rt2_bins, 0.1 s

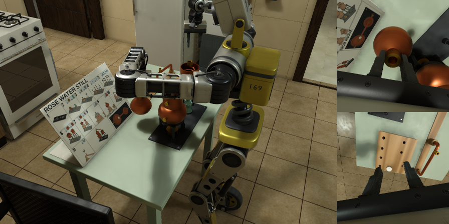R 301 -300 292, 1 0 -100, 93 37 1, 46. L 437 59 172, 0 0 -100, -93 -36 0, 31. Base. Camera -114 1033 945, 30 -72 -62, -92 -39 0

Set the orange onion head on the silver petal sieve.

0 128 128 128 128 128 128 149 125 129 147 128 128 128 210 128 128 128
